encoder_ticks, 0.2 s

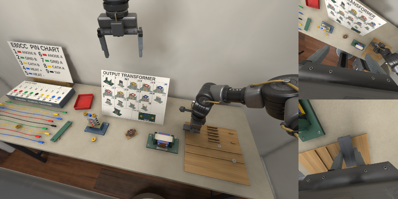R joints 84 11 -124 75 -54 3 -109, 557 -151 56, 0 0 -100, 100 -6 0, 32. L joints 137 17 -125 90 -73 45 170, 540 194 499, 0 0 -100, 24 -97 0, 110. Torso joints 845. Base. Camera 129 15 739, 65 14 -74, 20 -98 0
3007,2173,635,2904,1428,2079,802,32,3610,2241,628,3073,1223,2556,3980,110,845,0,0,2048

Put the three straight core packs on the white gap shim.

3049,2146,678,3012,1374,2054,901,20,3610,2242,628,3073,1223,2556,3980,110,845,0,0,2048
